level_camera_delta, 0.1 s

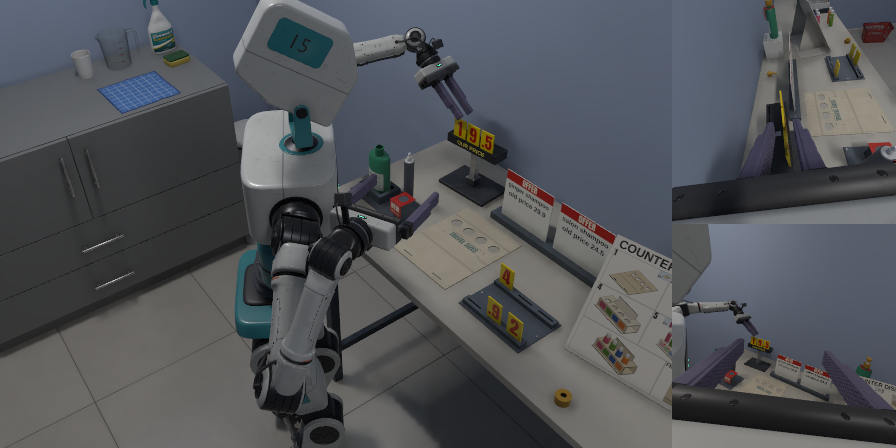R 97 843 1141, 54 7 84, 84 -4 -54, 128. L 327 1066 1816, 51 61 -60, -77 1 -64, 30. Base. Camera 1323, -3 63 78, 100 4 0

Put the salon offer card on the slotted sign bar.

R500500500 L518479472499502499506 B500500500
